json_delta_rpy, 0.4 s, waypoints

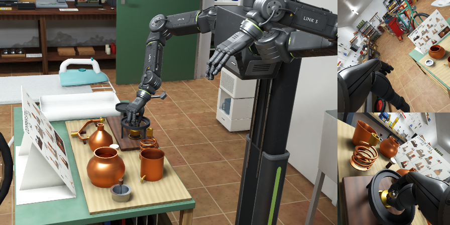R 435 -170 84, 7 5 -100, 82 57 9, 9, tips 13 27 104, 20 49 106, 4 49 104, -9 35 47, -18 35 42. L 353 446 506, 0 0 -100, -100 0 0, 81, tips 13 10 103, 18 -89 104, 3 -90 105, -11 -90 102, -24 -88 86. Base. Camera 870 1462 856, -31 -87 -39, -95 31 6

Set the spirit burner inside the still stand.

{"right": {"position": {"x": 1.1, "y": 4.2, "z": -7.0}, "rotation": {"roll": 0.6, "pitch": 0.3, "yaw": 0.0}, "grip": 0.00, "thumb": {"thumb_x": 2.8, "thumb_y": 18.6, "thumb_z": -7.0}, "index": {"index_x": -2.6, "index_y": -13.1, "index_z": -5.1}, "middle": {"middle_x": 0.0, "middle_y": -6.7, "middle_z": -3.1}, "ring": {"ring_x": -0.2, "ring_y": 0.2, "ring_z": -0.1}, "little": {"little_x": 0.4, "little_y": 0.0, "little_z": -0.1}}, "left": {"position": {"x": -0.2, "y": -0.1, "z": 0.1}, "rotation": {"roll": 0.1, "pitch": 0.0, "yaw": 0.0}}, "base": {"forward": 0.0, "left": -0.1, "turn_left": 0.0}}
